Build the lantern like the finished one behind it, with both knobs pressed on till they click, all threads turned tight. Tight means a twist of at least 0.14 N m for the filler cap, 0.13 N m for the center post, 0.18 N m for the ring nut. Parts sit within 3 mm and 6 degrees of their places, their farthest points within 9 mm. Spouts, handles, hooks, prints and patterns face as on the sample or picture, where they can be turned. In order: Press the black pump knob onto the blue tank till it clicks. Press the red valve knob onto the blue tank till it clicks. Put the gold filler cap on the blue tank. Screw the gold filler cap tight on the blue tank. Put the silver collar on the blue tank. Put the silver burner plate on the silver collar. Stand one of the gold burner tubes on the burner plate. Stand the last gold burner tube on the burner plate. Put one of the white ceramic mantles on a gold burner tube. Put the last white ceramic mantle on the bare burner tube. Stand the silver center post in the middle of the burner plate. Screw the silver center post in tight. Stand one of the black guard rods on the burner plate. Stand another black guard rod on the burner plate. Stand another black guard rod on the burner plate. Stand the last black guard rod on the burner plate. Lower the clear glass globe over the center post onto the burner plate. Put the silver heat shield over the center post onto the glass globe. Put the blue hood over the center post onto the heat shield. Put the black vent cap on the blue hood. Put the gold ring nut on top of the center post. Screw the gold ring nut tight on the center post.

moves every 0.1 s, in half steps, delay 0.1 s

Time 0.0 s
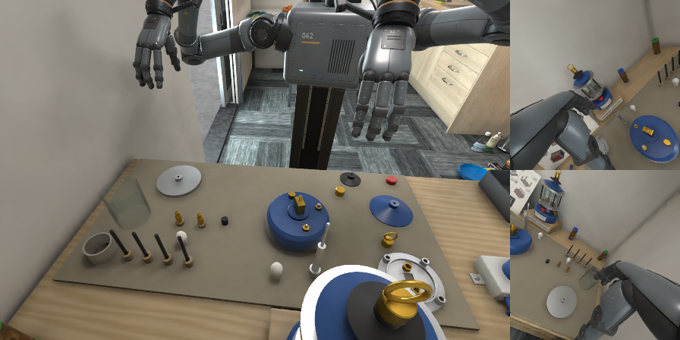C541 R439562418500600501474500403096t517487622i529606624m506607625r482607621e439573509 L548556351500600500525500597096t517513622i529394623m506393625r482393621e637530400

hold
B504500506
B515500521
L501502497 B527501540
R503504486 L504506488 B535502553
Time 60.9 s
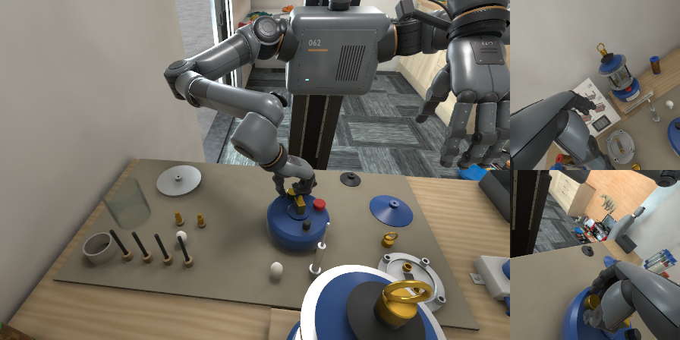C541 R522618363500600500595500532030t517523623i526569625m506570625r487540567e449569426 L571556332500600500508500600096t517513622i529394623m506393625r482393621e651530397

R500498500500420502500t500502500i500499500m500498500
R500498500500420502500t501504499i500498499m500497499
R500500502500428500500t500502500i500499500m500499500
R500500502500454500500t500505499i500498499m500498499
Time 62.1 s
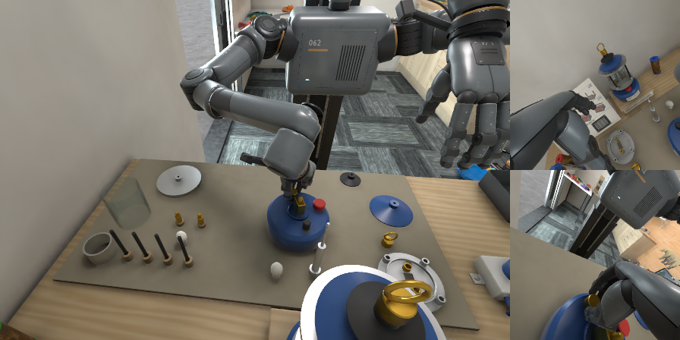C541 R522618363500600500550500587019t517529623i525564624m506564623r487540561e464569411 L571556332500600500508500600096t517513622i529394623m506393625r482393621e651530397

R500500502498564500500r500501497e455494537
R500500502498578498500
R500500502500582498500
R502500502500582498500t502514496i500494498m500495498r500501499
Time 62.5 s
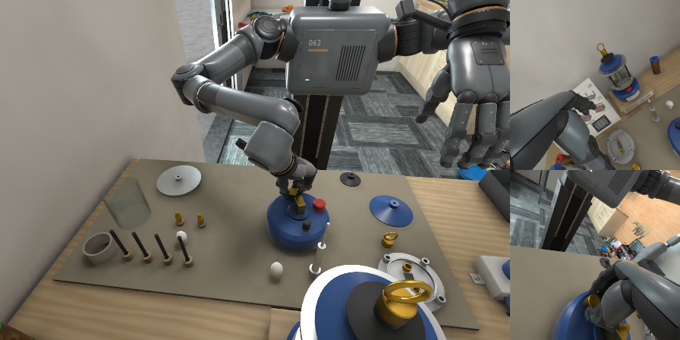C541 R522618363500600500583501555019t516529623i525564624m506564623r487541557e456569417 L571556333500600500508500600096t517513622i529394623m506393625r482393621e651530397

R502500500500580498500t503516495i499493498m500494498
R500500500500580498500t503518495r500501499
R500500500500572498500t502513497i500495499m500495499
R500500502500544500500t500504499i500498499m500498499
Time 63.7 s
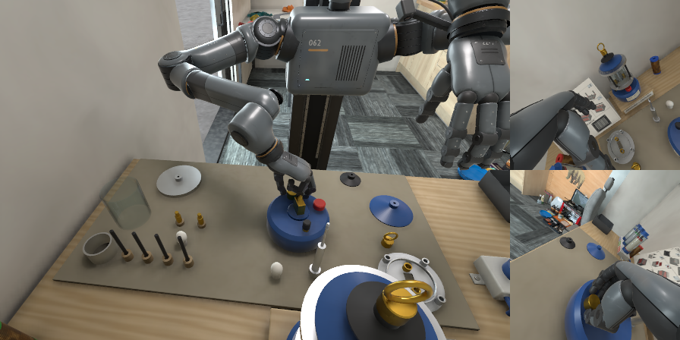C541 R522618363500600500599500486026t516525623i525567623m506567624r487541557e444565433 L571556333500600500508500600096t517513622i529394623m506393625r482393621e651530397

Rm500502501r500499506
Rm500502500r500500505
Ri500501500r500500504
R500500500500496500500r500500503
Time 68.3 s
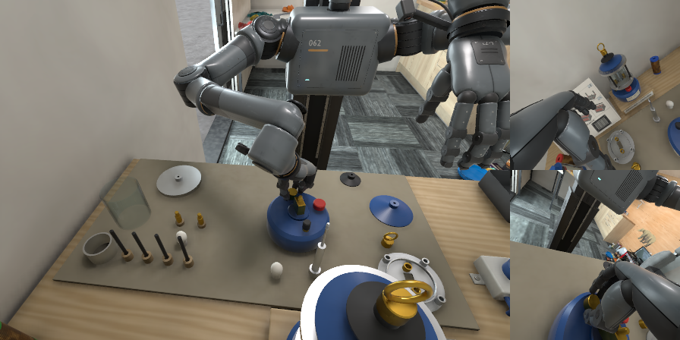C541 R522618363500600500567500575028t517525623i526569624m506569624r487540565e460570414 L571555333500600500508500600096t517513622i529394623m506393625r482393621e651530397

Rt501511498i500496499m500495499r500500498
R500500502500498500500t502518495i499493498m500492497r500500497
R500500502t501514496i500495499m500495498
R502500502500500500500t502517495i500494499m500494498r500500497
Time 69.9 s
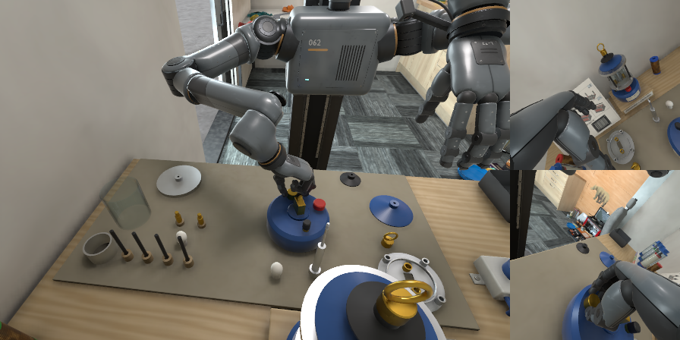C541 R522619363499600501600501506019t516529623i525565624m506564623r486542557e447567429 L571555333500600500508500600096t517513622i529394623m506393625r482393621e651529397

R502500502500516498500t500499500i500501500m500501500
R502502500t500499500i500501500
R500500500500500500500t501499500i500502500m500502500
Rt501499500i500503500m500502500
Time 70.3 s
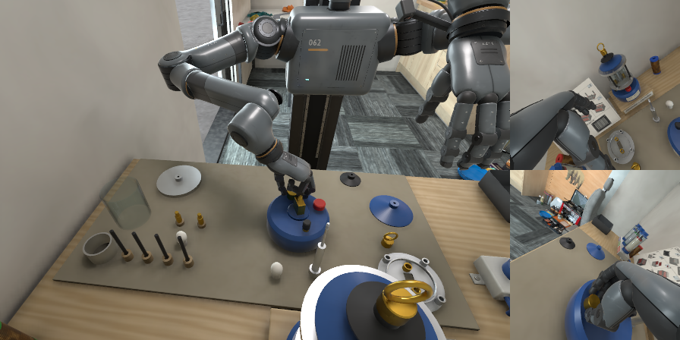C541 R522619363500600500599500485023t515527623i525566624m506565624r486542557e444566434 L571556332500600500508500600096t517513622i529394623m506393625r482393621e651529397

Rm500502500
Ri500501500
hold
hold
R500502500500468502500
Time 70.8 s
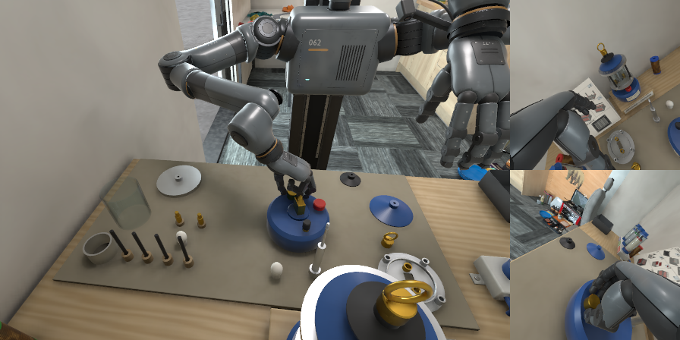C541 R522618363500600500599500485026t516526623i525569624m506568624r486542557e444566434 L571556333500600500508500600096t517513622i529394623m506393625r482393621e651529397

R500502500500434502500
R503498497500420500500t500499500i500501500m500501500r500499504
R502498498500420500500t500498500r500498506
R502500500500420500500m500502500r500498506e546500442
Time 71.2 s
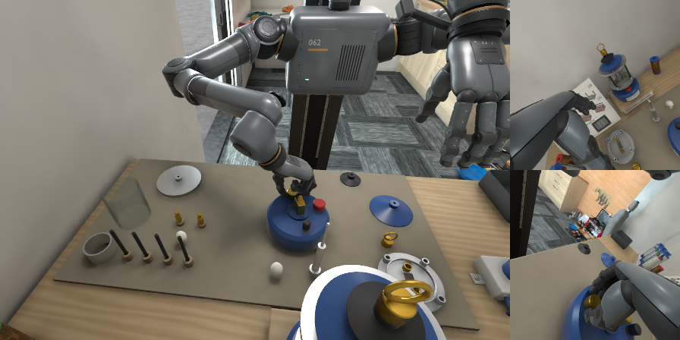C541 R522619363500600500597500524026t516526623i525569624m506568624r487542558e449568426 L571555333500600500508500600096t517513622i529394623m506393625r482393621e651529397

R500500502500420502500t501500500i500499500m500500501r500499507
R500498502500420502500t501505499m500499500r500500504
R500498500500426502500t500501501m500499501r500500503
R502498500500454502500t500505500i500499500m500499500
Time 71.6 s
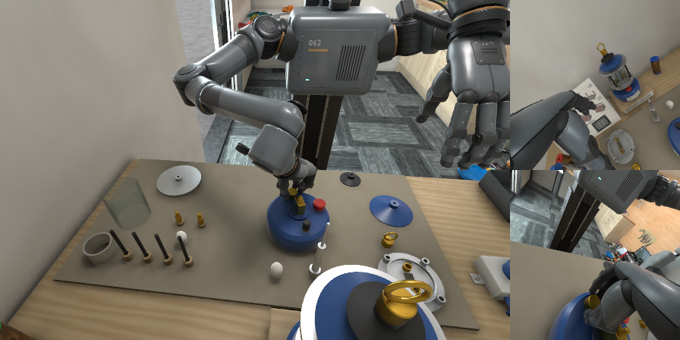C541 R522619363500600500566500575027t517525623i525569624m506569624r487540566e459569414 L571555333500600500508500600096t517513622i529394623m506393625r482393621e651530397

R502500502t501511498i500496499m500496499r500500497
R500500502500498500500t500499500i500500501m500500501r500500501
Rt500499500i500499500m500498500r500500501
R500500502i500497500m500496500
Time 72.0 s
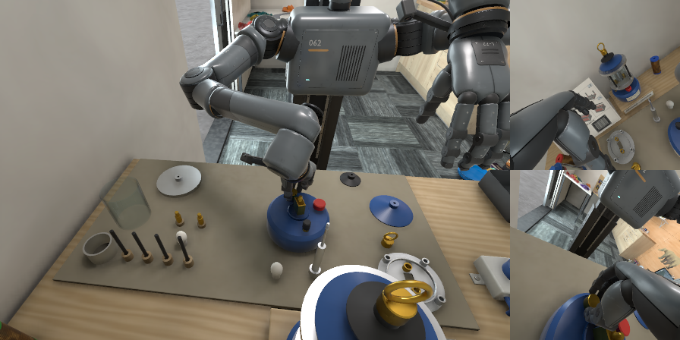C541 R522619363500600500550500587022t517527623i525566624m506566624r487540565e463569411 L571556332500600500508500600096t517513622i529394623m506393625r482393621e651530397

Ri500495500m500495500
Rm500495500
Rt500502500i500501500m500501500
Rt501509498i500498499m500498498r500500498
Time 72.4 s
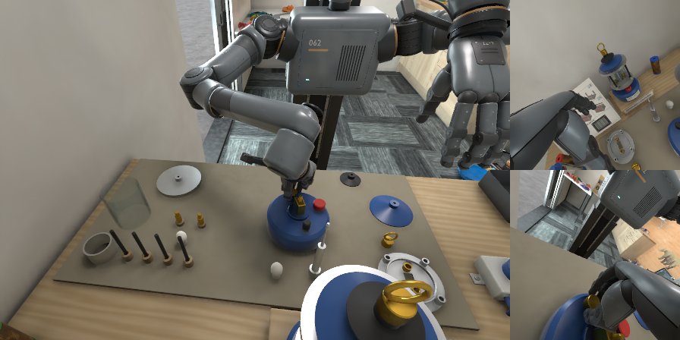C541 R522619363500600500550500587022t517525624i525564625m506563625r487540567e463569411 L571555333500600500508500600096t517513622i529394623m506393625r482393621e651530397

Rt501517496i500495498m500494497r500500497
Rt502520494i499491497m500491496
Rr500500497
Rm500491497r500500497
R500498502500506500500i499491498r500500497
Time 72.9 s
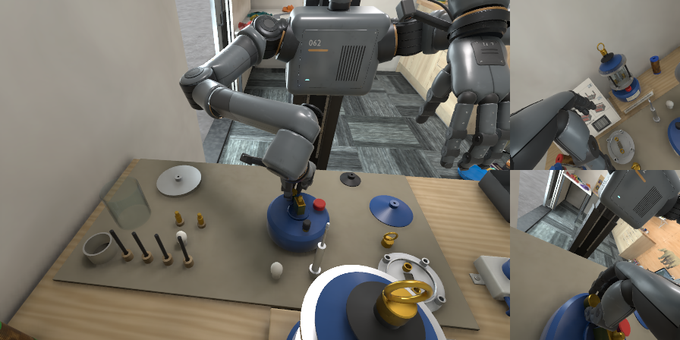C541 R522619363500600500550500587019t517528623i525564624m506563624r487540564e463569411 L571556332500600500508500600096t517513622i529394623m506393625r482393621e651530397

R500498502500532500500r500500497
R500500502500562500500r500500497
R500500502498578500500e449496546
R500500500498580500500r500501498
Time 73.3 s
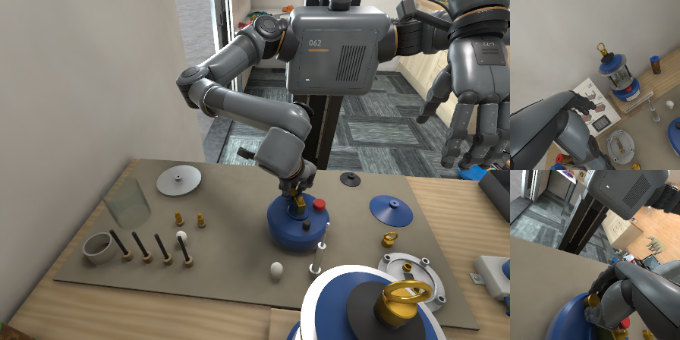C541 R522619363500600500569500573018t517528623i525563624m506562624r487540560e459569415 L571556332500600500508500600096t517513622i529394623m506393625r482393621e651530397

R500500500500580498500
R500500500500580498500
R500500500500578498500r500501498
R498500502500572498500t502514496i499493498m500493497r500501499
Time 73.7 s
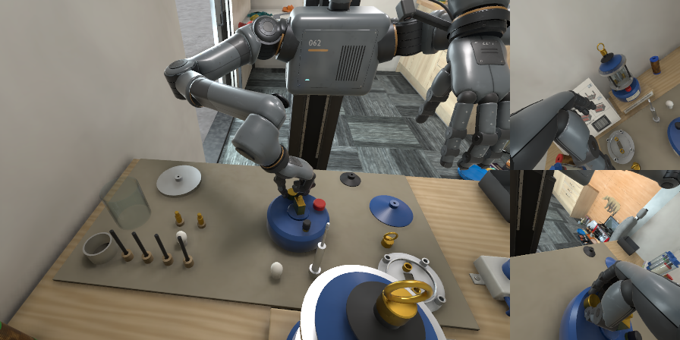C541 R522619363500600500598500520018t517528623i525564624m506562624r487541558e449568426 L571556333500600500508500600096t517513622i529394623m506393625r482393621e651530397

R500500502500546500500t501505499i500498499m500498499e478484532
Rt500499500i500501500m500501500r500499501
R500500500500502500500t500499500i500501500m500501500
Rt500499500i500502500m500502500
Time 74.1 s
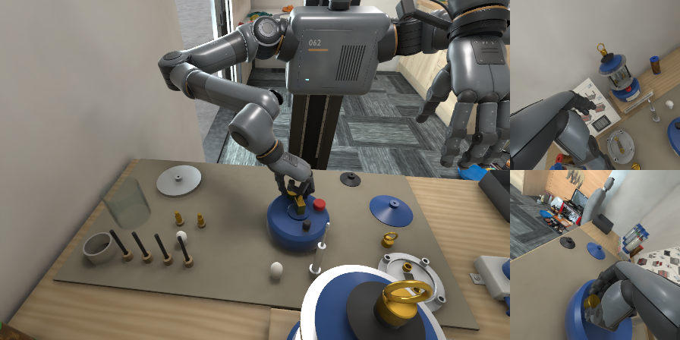C541 R522619363500600500599500485021t516527623i525564624m506564624r487542557e444565433 L571555333500600500508500600096t517513622i529394623m506393625r482393621e651530397

Rt500498500i500503500m500502500
Rt501497500i500504500m500503500
Rt501497500
Rt501499500i500502500m500504500r500500504
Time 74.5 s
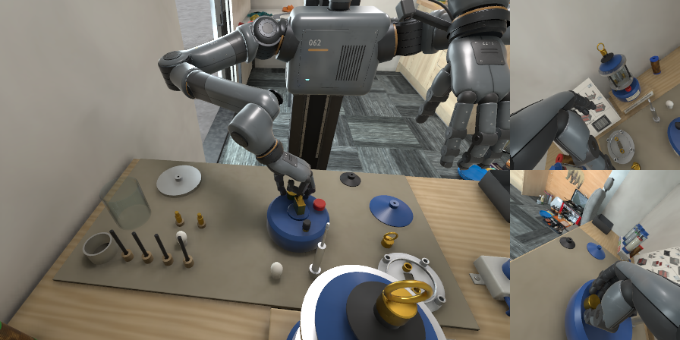C541 R522619363500600500599500485027t516524623i525568625m506567625r487541558e444565433 L571556333500600500508500600096t517513622i529394623m506393625r482393621e651530397

Ri500501500r500499506
Ri500501500
Rr500500505
hold
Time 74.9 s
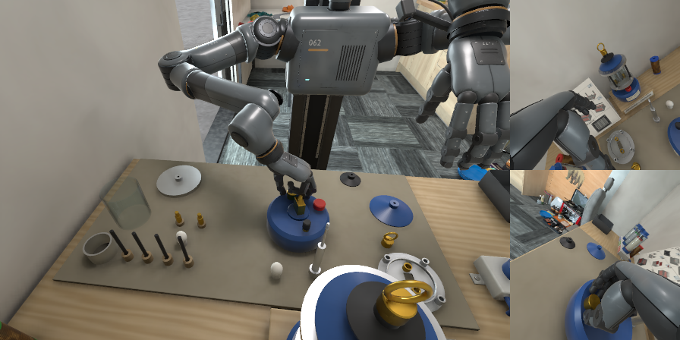C541 R522619363500600500599500486030t517524623i526570625m506570625r487540563e444565433 L571556333500600500508500600096t517513622i529394623m506393625r482393621e651530397

hold
R500500500500468500500r500500501
R500498500500434500500
R502498500500420500500
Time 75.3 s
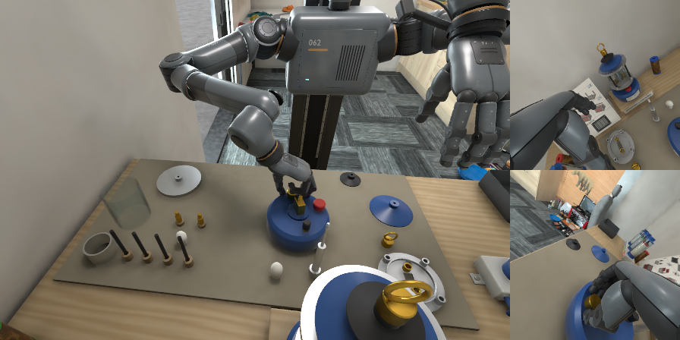C541 R522619363500600500600500502030t517524623i526570625m506570625r487540566e445566432 L571555333500600500508500600096t517513622i529394623m506393625r482393621e651530397

R502500500500420502500
R502500500500420502500e548504442
R500498500500420502500t500502500i500498500m500498500
R500498500500420502500t500504500
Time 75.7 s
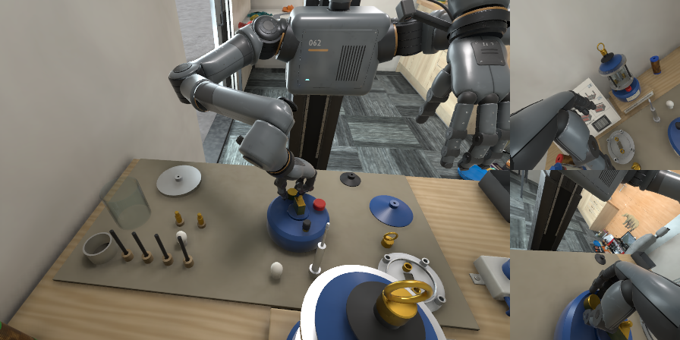C541 R522619363500600500581500558030t517524623i526570625m506570625r487540566e454569420 L571556332500600500508500600096t517513622i529394623m506393625r482393621e651530397

R500500502500426502500t500501500
R502500500500454500500t500505499i500498499m500497499
R502500500500484500500t499500500i500499500m500499500
R500498502i500500501m500501500
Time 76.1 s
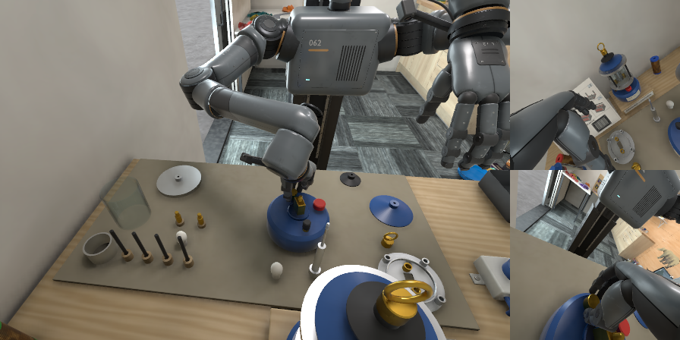C541 R522619363501600500550500587025t517526623i525567624m506567624r487540566e463569411 L571556332500600500508500600096t517513622i529394623m506393625r482393621e651530397

Rt500498501i500499501m500498501
Rt500499500i500495500m500496500
Ri499493500m500495500
Ri499494500m500495500
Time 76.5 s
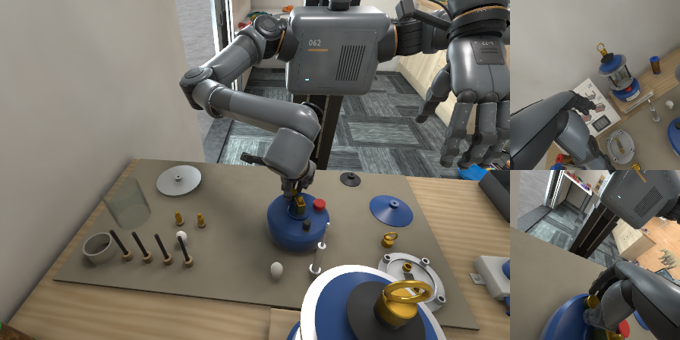C541 R522619363500600500549500587024t517524624i525565625m506565625r487540566e463569411 L571555333500600500508500600096t517513622i529394623m506393625r482393621e651530397

Ri500499500m500495500
Rm500495500
Rt500506499i500495498m500498499
Rt501513497i499491497m500496497r500500498
Rt502519496i499488497m500493496r500500497
Rt502517496
Rt501513497i499490497m500494497r500500497
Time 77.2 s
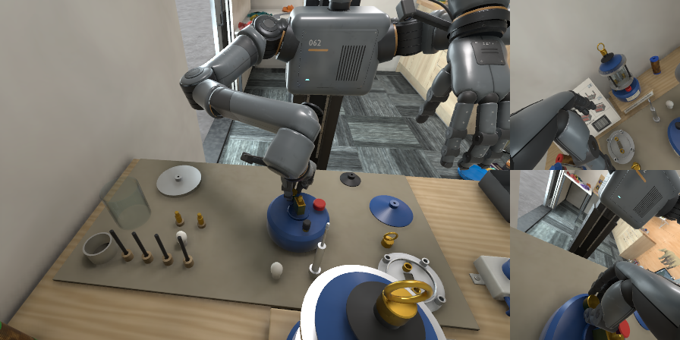C541 R522619363500600500550500587019t517526623i525562625m506561624r487540565e463569411 L571556333500600500508500600096t517513622i529394623m506393625r482393621e651530397

Rr500500497
R500500500500506500500
R500500500500534500500m500494498r500500497e479494515
R498500498500562500500
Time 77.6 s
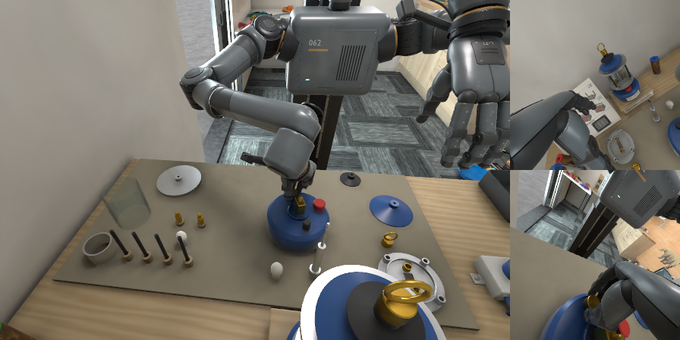C541 R522619363500600500551500586019t516526623i525562625m506561624r487540561e463569411 L571555333500600500508500600096t517513622i529394623m506393625r482393621e651530397

R498500498500576500500t502514497r500501497
R498500500500580498500t503516496i499489497m500493497
R498500498500582498500t504517495i499488496m500491496r500501498
R498502498500580498500t504518495r500501499
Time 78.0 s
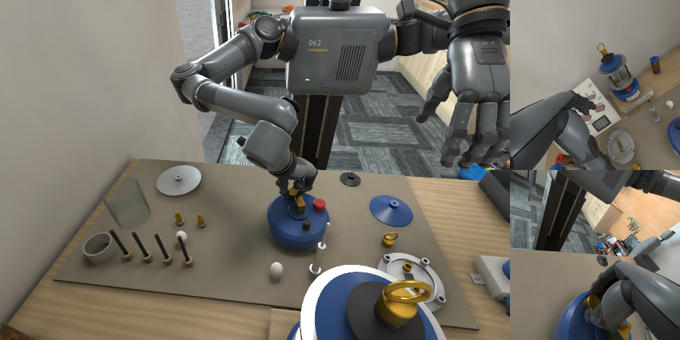C541 R522619363500600500587500549019t515527623i525562625m506561624r487541558e454569420 L571555333500600500508500600096t517513622i529394623m506393625r482393621e651530397

R498502500500580500500i499487496r500501499e456480557
R498500500500576500500t502514496i499490497m500494497
R498500502500548498500t501505499i500497499m500498499
R497500503500516498500t500499500i500501500m500501500r500499501
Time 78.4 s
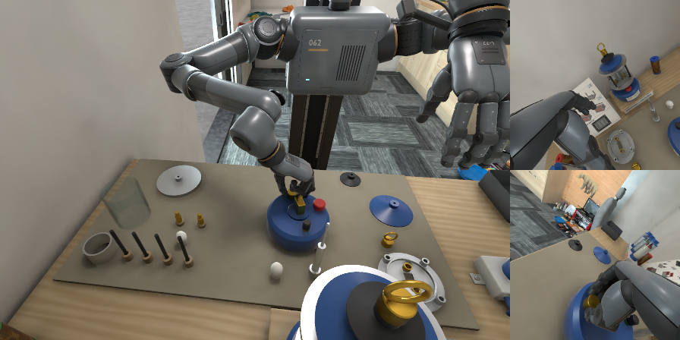C541 R522619363499600500600501493018t516527623i525562625m506561624r487542557e445565431 L571555333500600500508500600096t517513622i529394623m506393625r482393621e651530397

Rt500499500i500501500m500501500
Rt501498500i500501500m500501500
Rt501497500i500502500m500501500
Rt501495500i501506499m500506499r500500501
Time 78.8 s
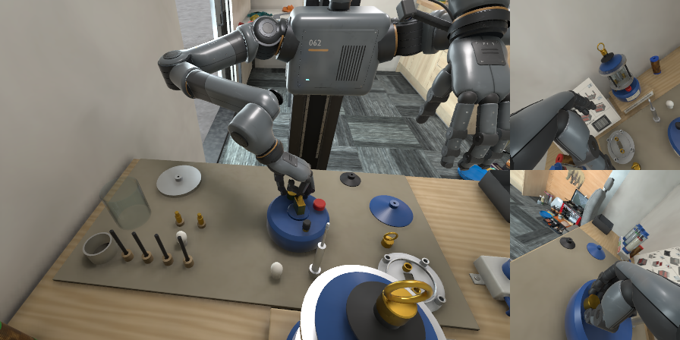C541 R522619363500600500599500486023t516525623i525565626m506564625r487541558e444565433 L571556332500600500508500600096t517513622i529394623m506393625r482393621e651530397

Rt500497500i501507499m500507499r500499505
Rt500500501i500505499m500506499r500499505
R502500500t500502500i500501500m500502500r500499506
Rr500500505
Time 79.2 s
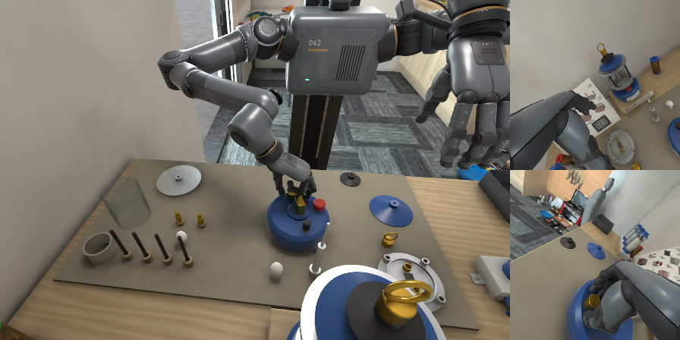C541 R522619363500600500599500486033t516522624i526571624m506571624r487540562e443565433 L571556333500600500508500600096t517513622i529394623m506393625r482393621e651530397

Rm500499501
hold
hold
R500500500500468500500
R502500500500434500500
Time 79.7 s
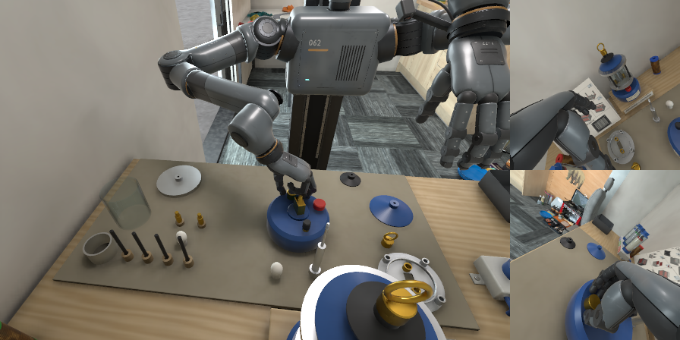C541 R522619363500600500599500486030t517524623i526570625m506571625r487540566e444565433 L571556333500600500508500600096t517513622i529394623m506393625r482393621e651530397

R503500497500420500500
R503500497500420502500
R502498502500420502500
R500498502500420502500t500502500i500498500m500498500e549498446
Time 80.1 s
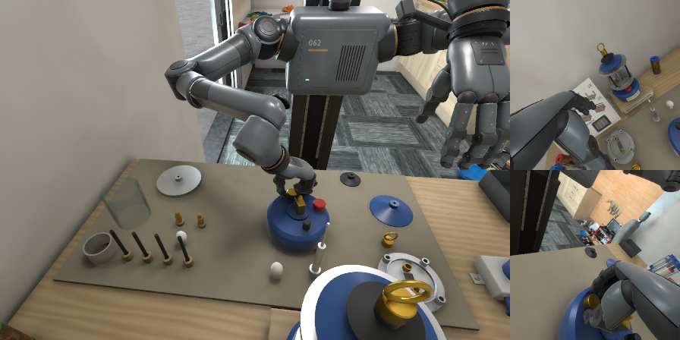C541 R522619363500600500592500538030t517524623i526570625m506570625r487540566e452569422 L571556332500600500508500600096t517513622i529394623m506393625r482393621e651530397

R500498502500420500500t500503499m500497499
R500500500500426502500t500501500m500498500
R500500500500454502500t500504499i500497499m500497499
R502500500500484502500t501511498i500494499m500495499r500500497
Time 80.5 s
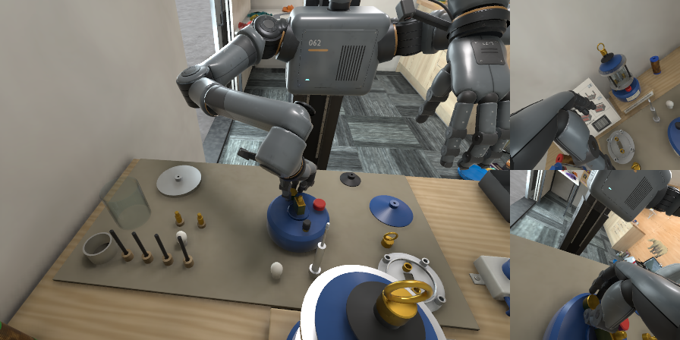C541 R522619363500600500556500583027t517525623i525569625m506568624r487540566e462569412 L571555333500600500508500600096t517513622i529394623m506393625r482393621e651530397

R500500502t502518495i499491498m500492497
Rt501514497i500494499m500495498r500500497
Rt501516496i500494498m500496498r500500497
Rr500500497
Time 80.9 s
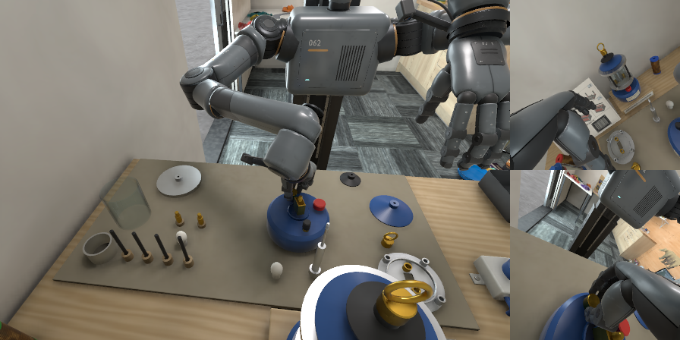C541 R522619363500600500549500587019t517528623i525565624m506563623r487540564e464569411 L571556332500600500508500600096t517513622i529394623m506393625r482393621e651530397

Rt502518495i499491498m500494499r500500497
R501500504500506500500r500500497
R501500504500534500500
R500500502500564498500r500501497
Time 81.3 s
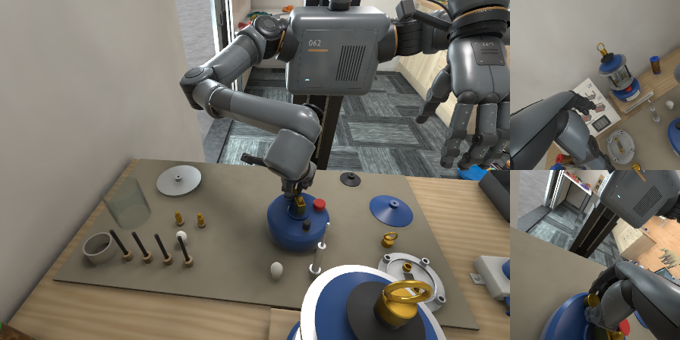C541 R522619363500600500551500586019t516529623i525565624m506563624r487540560e463569411 L571556332500600500508500600096t517513622i529394623m506393625r482393621e651530397

R500500502500578498500e447498549
R501500504500582498500
R502500502500582500500r500501499
R502500502500582500500
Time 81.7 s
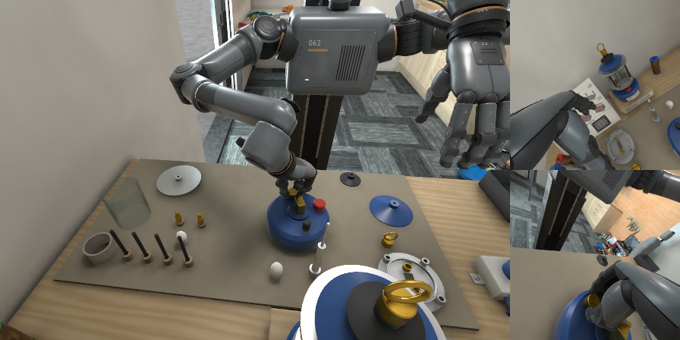C541 R522619363500600500587500549019t515529623i525564624m506563624r487541557e454569420 L571556332500600500508500600096t517513622i529394623m506393625r482393621e651530397

R500500502500580498500e454482560
R501500504500574498500t503514496i500494498m500496498
R502500502500548498500t501505499i500498499m500498499
R502500502t500499500i500501500m500501500
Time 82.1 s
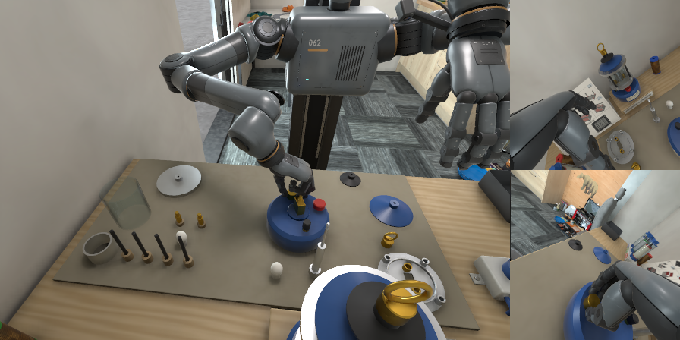C541 R522619363499600500600501493019t515529623i525565624m506563624r487542557e445565431 L571555333500600500508500600096t517513622i529394623m506393625r482393621e651530397

Rt500499500i500501500
Rt501499500i500502500m500502500
Rt501498500i500503500m500503500
Rt501498500i500503500m500503500
